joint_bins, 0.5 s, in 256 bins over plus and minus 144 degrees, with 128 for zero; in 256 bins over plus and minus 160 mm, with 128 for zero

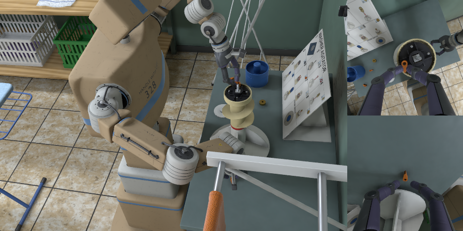R joints 84 29 -108 85 -55 7 -44, 402 -171 50, -6 30 -95, -98 -18 0, 22, tips 0 -19 146, 0 19 147. L joints 139 1 -109 102 -61 25 -94, 391 35 350, 30 -9 -95, -31 -95 -1, 4, tips 0 10 146, 0 -10 146. Torso joints 493. Base. Camera 542 -1032 1325, -25 65 -72, 97 23 -13

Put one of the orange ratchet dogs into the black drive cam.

126 127 127 125 130 128 126 45 128 128 128 128 128 128 128 128 128 128 128 128 128 13 128 135 130 128 118 131 128 128 128 128
